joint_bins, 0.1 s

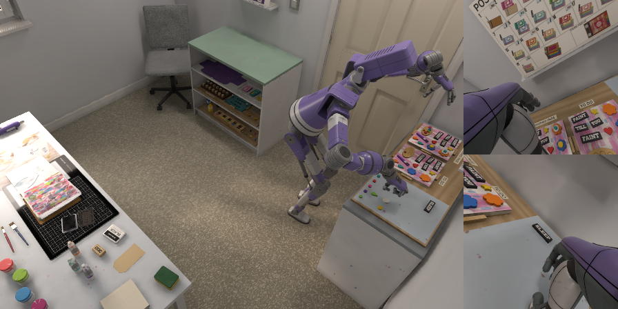R joints 104 74 -102 121 37 -47 62, 472 -265 62, 1 0 -100, 99 14 1, 23, tips 17 20 107, 17 73 108, 7 44 74, -10 40 66. L joints 117 44 -46 118 71 -114 60, 476 162 399, 0 0 -100, -100 0 0, 96, tips 15 12 123, 21 -106 124, 4 -106 125, -13 -107 122. Torso joints 396. Base. Camera 321 -1618 1440, -37 59 -72, 84 54 1

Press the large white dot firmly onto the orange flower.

125 128 127 124 128 133 124 61 128 128 128 128 128 128 128 128 128 128 128 128 128 128 128 128 128 128 128 255 128 128 128 128 128 128 128 128 128 128 128 128 128 128 128 128
